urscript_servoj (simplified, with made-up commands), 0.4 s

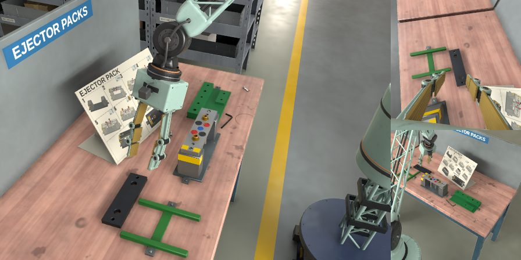R joints 65 52 85 -152 -31 114, 521 -851 141, 33 -13 -94, -36 -93 0, 70. Torso joints 234. Camera 1184 -546 821, -76 -18 -63, -28 96 6
servoj([1.1302, 0.9028, 1.4828, -2.6578, -0.5419, 1.9900])
rq_move(153)
set_torso([0.234])

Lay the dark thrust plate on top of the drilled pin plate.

servoj([1.1179, 1.0568, 1.2498, -2.5463, -0.6920, 1.6513])
rq_move(154)
